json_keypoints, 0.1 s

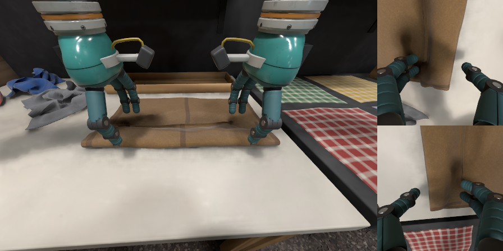R 390 -129 55, 6 0 -100, 100 -1 6, 71, tips 0 -45 145, 12 43 147, -12 43 147. L 403 117 54, 6 -1 -100, -100 0 -6, 76, tips 0 47 146, 12 -46 147, -12 -46 147. Base. Head -3 40. Camera 193 -4 212, 77 -4 -64, -5 -100 0
{"right": {"points": [382.4, -128.9, 175.0, 344.2, -128.9, 52.5, 434.8, -129.7, 57.9], "thumb": [0.0, -44.6, 145.2], "index": [11.5, 43.4, 146.7], "middle": [-11.5, 43.2, 146.8]}, "left": {"points": [395.4, 118.0, 174.0, 354.4, 117.5, 51.3, 450.6, 117.2, 57.1], "thumb": [0.0, 47.4, 146.0], "index": [11.5, -46.1, 146.9], "middle": [-11.5, -46.2, 146.9]}, "base": [0.0, 0.0, 0.000], "head": [-0.051, 0.698]}

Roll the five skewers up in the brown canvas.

{"right": {"points": [382.4, -129.0, 171.0, 344.1, -128.9, 48.5, 434.9, -129.7, 53.9], "thumb": [0.0, -44.3, 145.3], "index": [11.5, 44.0, 146.7], "middle": [-11.5, 43.9, 146.8]}, "left": {"points": [395.4, 118.0, 169.0, 354.1, 117.5, 46.3, 451.0, 117.2, 52.1], "thumb": [0.0, 47.7, 146.0], "index": [11.5, -46.4, 147.0], "middle": [-11.5, -46.6, 146.9]}, "base": [0.1, 0.0, 0.000], "head": [-0.049, 0.695]}
